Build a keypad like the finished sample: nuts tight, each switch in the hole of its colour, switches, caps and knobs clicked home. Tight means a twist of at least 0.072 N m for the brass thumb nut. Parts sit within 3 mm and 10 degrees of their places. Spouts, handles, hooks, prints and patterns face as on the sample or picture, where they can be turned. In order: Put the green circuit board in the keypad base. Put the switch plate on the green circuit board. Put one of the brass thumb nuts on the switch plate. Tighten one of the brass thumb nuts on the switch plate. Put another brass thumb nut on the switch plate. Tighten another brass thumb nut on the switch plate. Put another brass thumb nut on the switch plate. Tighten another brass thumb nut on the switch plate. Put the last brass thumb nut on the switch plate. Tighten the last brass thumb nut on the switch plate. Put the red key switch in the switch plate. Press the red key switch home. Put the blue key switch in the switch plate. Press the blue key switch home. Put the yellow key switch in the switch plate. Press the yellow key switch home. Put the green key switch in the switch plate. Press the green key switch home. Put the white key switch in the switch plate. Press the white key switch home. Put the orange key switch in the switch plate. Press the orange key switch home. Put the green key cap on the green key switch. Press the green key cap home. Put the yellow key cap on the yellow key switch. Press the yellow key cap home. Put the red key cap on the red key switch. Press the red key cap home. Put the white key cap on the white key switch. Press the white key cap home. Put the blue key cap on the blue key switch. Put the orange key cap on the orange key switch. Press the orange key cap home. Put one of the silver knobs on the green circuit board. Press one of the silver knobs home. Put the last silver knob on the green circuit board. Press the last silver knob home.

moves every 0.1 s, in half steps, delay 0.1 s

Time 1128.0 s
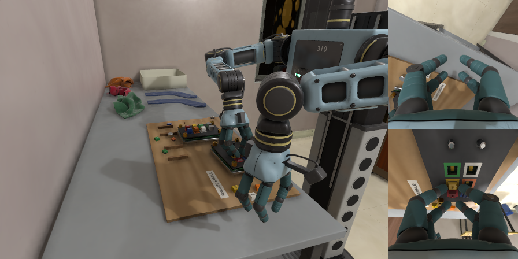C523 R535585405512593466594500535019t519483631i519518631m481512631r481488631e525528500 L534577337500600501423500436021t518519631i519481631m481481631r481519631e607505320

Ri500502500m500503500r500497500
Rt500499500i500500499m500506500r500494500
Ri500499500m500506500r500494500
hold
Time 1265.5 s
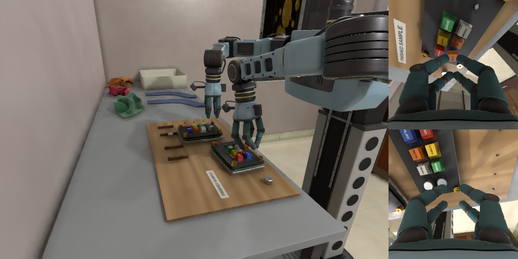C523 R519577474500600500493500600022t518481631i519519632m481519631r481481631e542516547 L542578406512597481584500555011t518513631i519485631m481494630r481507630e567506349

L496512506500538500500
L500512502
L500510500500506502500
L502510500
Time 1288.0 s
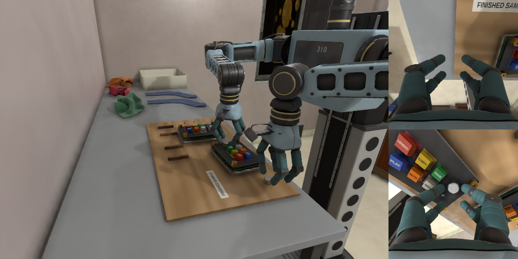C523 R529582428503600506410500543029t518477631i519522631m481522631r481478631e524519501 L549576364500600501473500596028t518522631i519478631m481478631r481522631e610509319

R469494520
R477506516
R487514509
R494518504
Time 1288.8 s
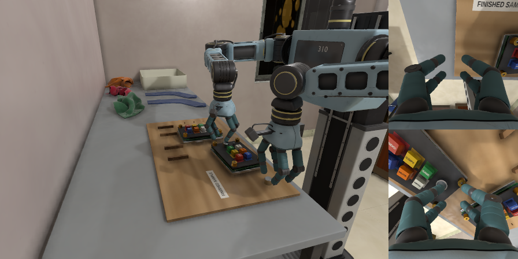C523 R525582430504600504409501543029t518477630i519522631m481522631r481478631e524520504 L550576364500600500473500596028t518522631i519478631m481478631r481522631e610509319

hold
R496522504
Rt501501502
hold
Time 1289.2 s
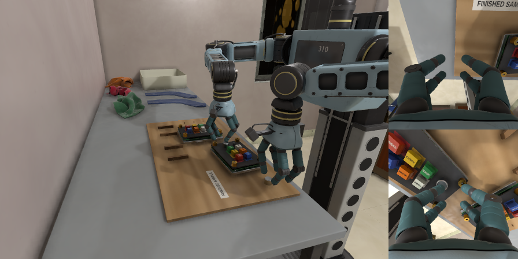C523 R525582430504600504409502542028t518478630i519522631m481522631r481478631e524520504 L550576364500600500473500596028t518522631i519478631m481478631r481522631e610509319

hold
R496506504t500503501i500497500m500497500r500503500 L501500514500494498500
R496492506t500499501i500499500m500499500r500501500 L506498530502488494500
R493478517t500508498i500485495m500485495r500515495 L514498551503480490500
R489468535t500521492i500469485m500469485r500531485 L521498569505472486500
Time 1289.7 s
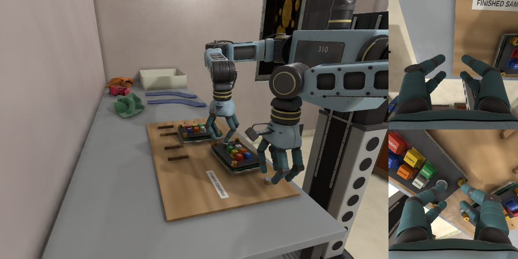C523 R524581430504600505409501542027t518477631i519520631m481520631r481480631e524519504 L550577367502600501469500595028t518522631i519478631m481478631r481522631e607509320

R483462571500500504500t500529485i500459473m500460474r500541473 L528504582507466483500
R476468606498500504500t500495503i500511504m500511504r500489504 L531514588509462481500
R464478637496500502500t500489505 L526532574511462481500
R457488656496500502500i500518507m500514505r500486505 L516546555511466483500
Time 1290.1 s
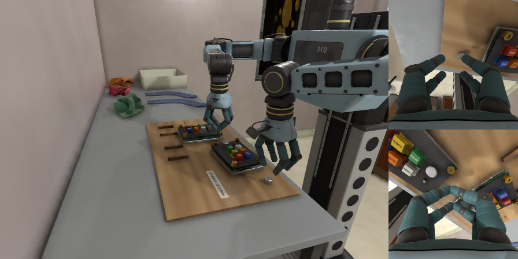C523 R521576442502600505409499542001t518488628i519505626m481508627r481492627e526517519 L555578379511599506451500587028t518522631i519478631m481478631r481522631e599509322

R454494666496500502500 L508548531509472487500
R456498666496500502500i500504501 L505544516505480492500
R461500653 L504530506504488496500
R466500635498500500500 L502518502
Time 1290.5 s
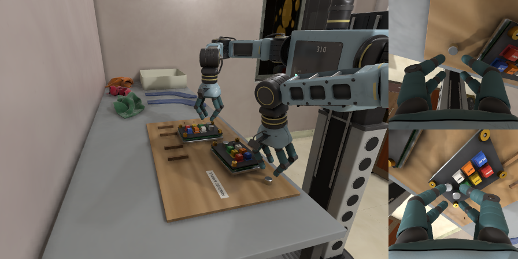C523 R513575469500600501409500542022t518480631i519519631m481519631r481481631e539516543 L556585385517598512438501579028t518522631i519478631m481478631r481522631e596512323

R472502606498500500500
R480504580 L500504498
R487508547
R494508523t500501500
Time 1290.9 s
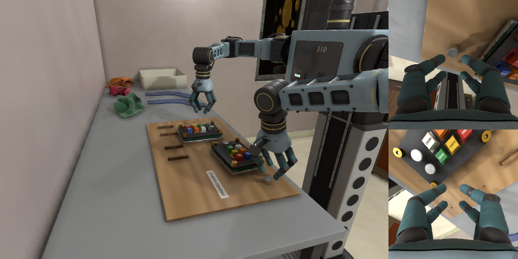C523 R509575486500600500409500542023t518480631i519519631m481519631r481481631e548517552 L556587385517598513437500578028t518522631i519478631m481478631r481522631e596513323

L502500500
hold
R502500500
hold
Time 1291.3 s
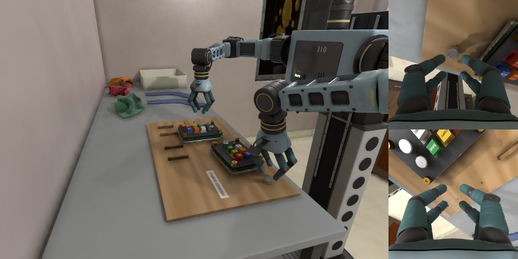C523 R508576488500600500409500542022t518481631i519519631m481519631r481481631e548517552 L556587385517598513437500578028t518522631i519478631m481478631r481522631e596513323

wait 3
R504500498
L502500498
hold
hold
R502498500
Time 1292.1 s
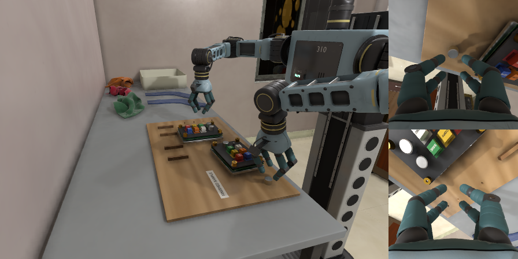C523 R508576487500600500409500542022t518481631i519519631m481519631r481481631e548517552 L556587385517598513437500578028t518522631i519478631m481478631r481522631e596513323

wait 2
L502508502
L504516502
L504520500
L504520500
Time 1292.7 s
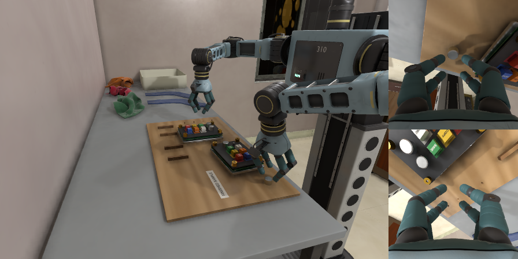C523 R508576487500600500409500542022t518481631i519519631m481519631r481481631e548517552 L556589385517598513437500578028t518522631i519478631m481478631r481522631e596513323

L502516500
L502512500
L502508500
hold
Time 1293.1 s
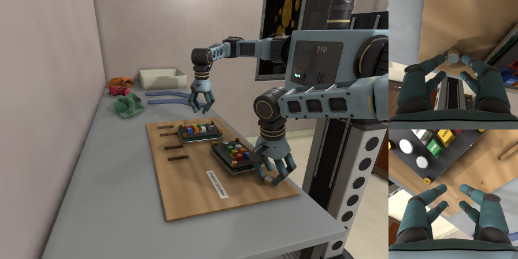C523 R508576487500600500409500542022t518481631i519519631m481519631r481481631e548517552 L556592385517598513437501578028t518522631i519478631m481478631r481522631e595514323

hold
hold
Lt500495500i500505500m500505500r500495500
hold
Lt500495500i500505500m500505500r500495500
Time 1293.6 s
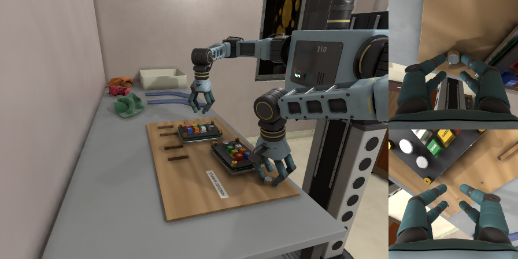C523 R508576487500600500409500542022t518481631i519519631m481519631r481481631e548517552 L556592385517598513437500578021t518519631i519481631m481481631r481519631e595515323

Lt500494500i500505500m500505500r500495500
Lt500499500i500501500m500505500r500495500
Li500500499m500505500r500495500
Li500500499m500505500r500495500
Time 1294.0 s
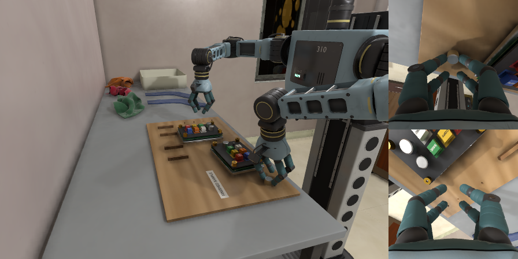C523 R508576487500600500409500542022t518481631i519519631m481519631r481481631e548517552 L556592385517598513437500578020t518517632i519481631m481486631r481513631e595515323

Lm500505500r500495500
Lm500505500r500495500
Lm500505500r500495500
Lm500505500r500495500
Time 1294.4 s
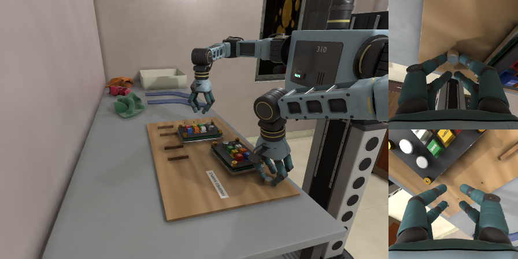C523 R508576487500600500409500542022t518481631i519519631m481519631r481481631e548517552 L556592385517598513437500578020t518517632i519481631m481492631r481508631e595515323

Lt500496499i500504499m500504498r500496498
Lt500493497i500509497m500508495r500492495
Lt500492497i500510497m500508495r500492495
Li500511497m500508496r500491496
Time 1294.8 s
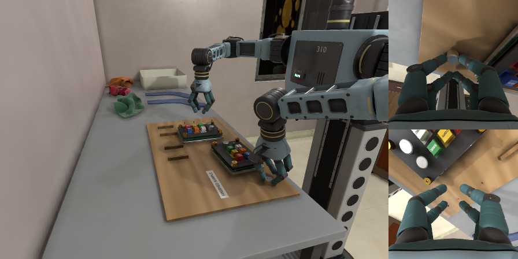C523 R508576487500600500409500542022t518481631i519519631m481519631r481481631e548517552 L556592385517598513437500578017t518515630i519482631m481494630r481506630e595515323

hold
hold
L500478502500496500500
L499456510500492500500
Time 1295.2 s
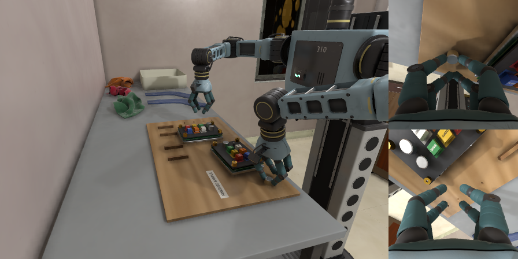C523 R508576487500600500409500542022t518481631i519519631m481519631r481481631e548517552 L556591385517598513437500578017t518515630i519482631m481494630r481506630e596514323

L488432533500484500500e483472509
L477424564500476500500e456466523
L461432601500470500500e423466544
L451450630500464500500e397470570
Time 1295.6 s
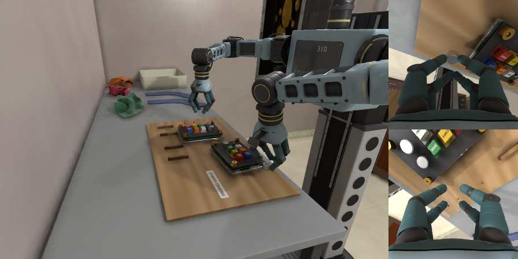C523 R508576487500600500409500542022t518481631i519519631m481519631r481481631e548516552 L553580394515598515428500570017t518515630i519482631m481494630r481506630e590509327

Re498496500 L445472648502462500500
L443486655502462502500
L448498644502464502500
L455504628502468502500
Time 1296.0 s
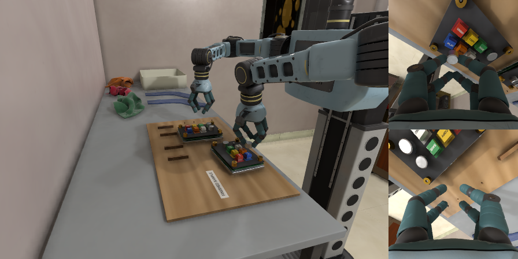C523 R508576487500600500409500542022t518481631i519519631m481519631r481481631e548516552 L543577418512598517415501553017t518515630i519482631m481494630r481506630e572507342

L465512599502474502500
L475516568502482502500
L485516539
L495512516
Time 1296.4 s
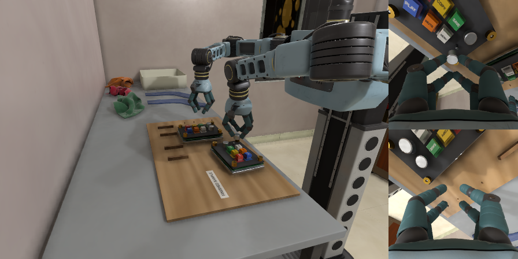C523 R508576488500600500409500542022t518481631i519519631m481519631r481481631e548516552 L538579432510598519410501543017t518515630i519482631m481494630r481506630e564508353

hold
L502502500
hold
hold
L497502492
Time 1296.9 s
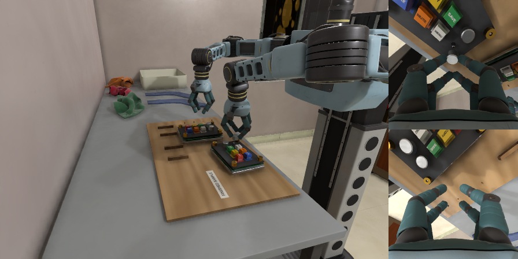C523 R508576487500600500409500542022t518481631i519519631m481519631r481481631e548516552 L538580433509598520409500542017t518515630i519482631m481494630r481506630e564509354

L495504484
L493506482
L495508484500498500500
L497508490t500495499i500512496
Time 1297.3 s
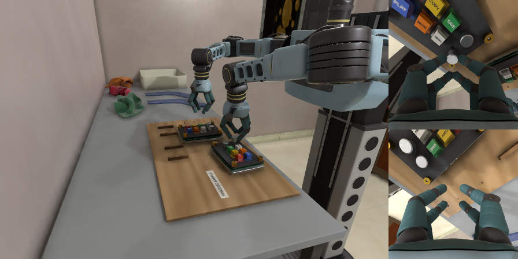C523 R508576487500600500409500542022t518481631i519519631m481519631r481481631e548516552 L537581431509598520409500542017t518515630i519482631m481494630r481506630e564509353

L500508494
hold
hold
hold
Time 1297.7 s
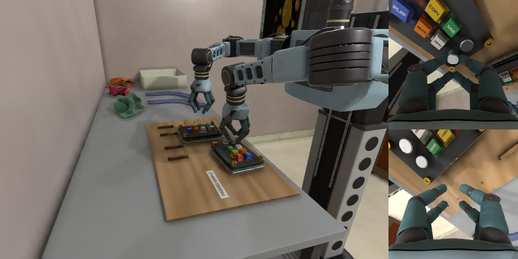C523 R508576488500600500409500542022t518481631i519519631m481519631r481481631e548516552 L536582430509598520409500542017t518516631i519483631m481494630r481506630e564510353

hold
L502500500
L504500500
L504504500
L504508500
L502510498
L502510498
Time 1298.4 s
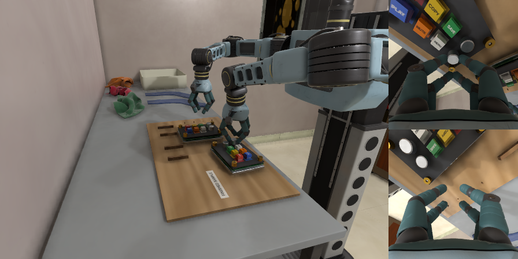C523 R508576488500600500409500542022t518481631i519519631m481519631r481481631e548516552 L537583430509598520409500542017t518516631i519483631m481494630r481506630e564510353

L502508498
hold
hold
L502502498
hold
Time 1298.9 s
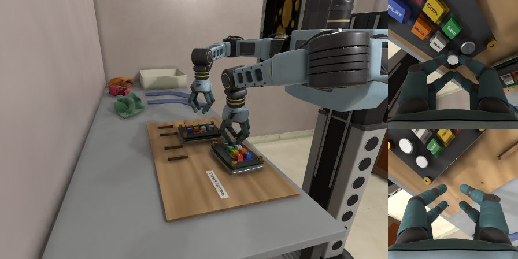C523 R508576488500600500409500542022t518481631i519519631m481519631r481481631e548516552 L537584430509598520409500542017t518516631i519483631m481493630r481506630e564511353

hold
Lt500497499i500505498m500504498r500496498
Lt500499500i500499500m500501500r500501500
Lt500502500i500498500m500498500r500502500
Lt500504500i500496500m500496500r500504500
Lt500509500i500492500m500487500r500513500
Lt500506499i500493500m500487500r500514500
Lt500502499i500499500
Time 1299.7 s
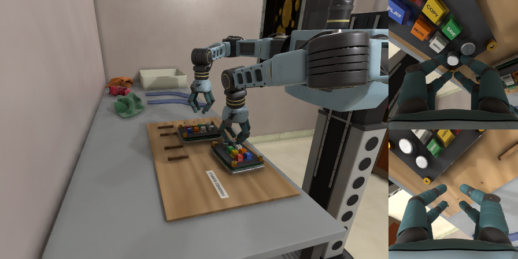C523 R508576487500600500409500542022t518481631i519519631m481519631r481481631e548516552 L537584430509598520409500542030t518523631i519477631m481486631r481514631e564511353

Lt500499500i500502500m500494500
hold
hold
Lt500499500
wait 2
L502492500
L502484500
